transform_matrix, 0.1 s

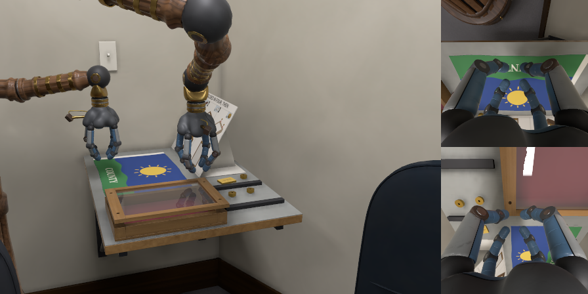R 402 -534 119, 1 -1 -100, 15 99 -1, 40, tips 0 -30 179, 30 0 179, 0 30 179, -30 0 179. L 486 -139 94, 0 0 -100, 15 99 0, 39, tips 0 30 179, 29 0 179, 0 -29 179, -30 0 179. Base. Camera -886 -980 587, 92 26 -29, 28 -96 1
right matrix: -0.989 0.150 0.008 0.402 0.150 0.989 -0.011 -0.534 -0.009 -0.009 -1.000 0.119; gripper: 0.040; thumb: 0.000 -0.030 0.179; index: 0.030 0.000 0.179; middle: 0.000 0.030 0.179; ring: -0.030 0.000 0.179
left matrix: -0.989 0.149 -0.004 0.486 0.149 0.989 0.002 -0.139 0.004 0.001 -1.000 0.094; gripper: 0.039; thumb: 0.000 0.030 0.179; index: 0.029 0.000 0.179; middle: 0.000 -0.029 0.179; ring: -0.030 0.000 0.179
base: 0.000 0.000 0.000

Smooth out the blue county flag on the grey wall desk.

right matrix: -0.989 0.150 0.001 0.425 0.150 0.989 -0.004 -0.494 -0.001 -0.004 -1.000 0.120; index: 0.030 0.000 0.178
left matrix: -0.989 0.149 -0.002 0.495 0.149 0.989 0.000 -0.139 0.002 0.000 -1.000 0.088; gripper: 0.040; index: 0.030 0.000 0.179
base: 0.000 0.000 -0.001
